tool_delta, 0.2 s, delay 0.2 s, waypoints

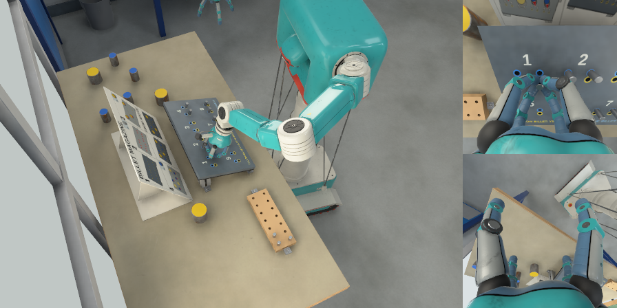R -65 1088 1428, 0 100 0, 26 0 -97, 126, tips 0 -73 123, 72 0 123, 0 72 123, -72 0 123. L -66 1193 768, -32 94 -14, -90 -25 37, 6, tips 0 9 123, 9 0 123, 0 -11 123, -11 0 123. Base. Camera 1303, 0 84 54, 100 0 0

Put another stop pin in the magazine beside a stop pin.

R500501500 L500500501500500500507t500504501i504500501m500496500r496500501 B500500500
